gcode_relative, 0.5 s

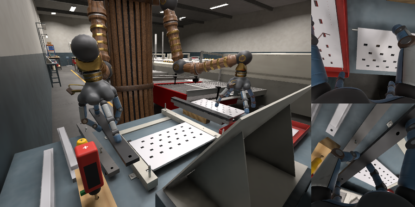R 602 -296 151, -2 11 -99, -18 98 11, 34, tips 0 -26 178, 134 0 166, 0 27 178, -134 0 167. L 555 482 104, -1 2 -100, -48 -88 -1, 195, tips 0 110 179, 146 0 158, 0 -109 179, -146 0 158. Base. Camera 1144 -321 420, -86 38 -33, 40 92 0

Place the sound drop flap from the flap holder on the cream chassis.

T1 G91 G1 X0.0 Y0.0 Z0.0 A0.0 B0.0 C0.0 S18.7
T2 G91 G1 X-82.1 Y-3.3 Z-0.3 A-0.6 B-0.8 C20.7 S195.4
